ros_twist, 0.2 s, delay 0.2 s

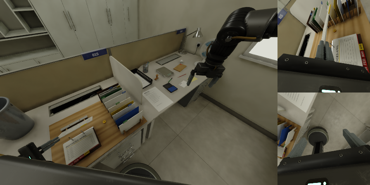R 569 -285 428, 0 0 -100, 0 -100 0, 110. L 238 489 218, 87 -34 -37, -49 -48 -72, 3. Base. Camera 130 10 777, 69 8 -72, 12 -99 0

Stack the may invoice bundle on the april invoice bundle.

right_twist: {linear: {x: 0.000, y: 0.000, z: 0.000}, angular: {x: 0.00, y: 0.00, z: 0.00}}
right_gripper: {position: 0.110}
left_twist: {linear: {x: -0.058, y: -0.009, z: -0.042}, angular: {x: 0.26, y: -0.29, z: 0.00}}
left_gripper: {position: 0.000}
cmd_vel: {linear: {x: 0.000, y: 0.000}, angular: {z: 0.00}}
